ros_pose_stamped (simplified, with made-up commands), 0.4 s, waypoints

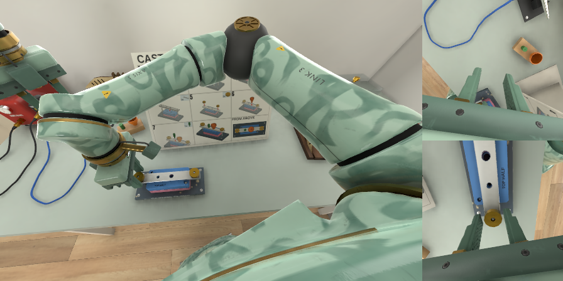R 409 83 71, 0 0 -100, -97 23 0, 35. L 589 180 199, 0 0 -100, 48 -88 0, 38. Base. Camera 192 -32 432, 53 -26 -81, -43 -90 0
right_pose: {position: {x: 0.4091, y: 0.0826, z: 0.0707}, orientation: {x: 0.619, y: -0.785, z: -0.001, w: 0.001}}
right_gripper: {position: 0.0353}
left_pose: {position: {x: 0.5886, y: 0.1805, z: 0.1986}, orientation: {x: -0.969, y: -0.248, z: 0.000, w: 0.000}}
left_gripper: {position: 0.0380}
base: {forward: 0.0000, left: 0.0000, turn_left: 0.000}

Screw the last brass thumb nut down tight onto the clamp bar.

right_pose: {position: {x: 0.4086, y: 0.0825, z: 0.0711}, orientation: {x: 0.904, y: -0.428, z: 0.000, w: 0.002}}
left_pose: {position: {x: 0.5885, y: 0.1803, z: 0.1989}, orientation: {x: -0.969, y: -0.248, z: 0.000, w: 0.000}}
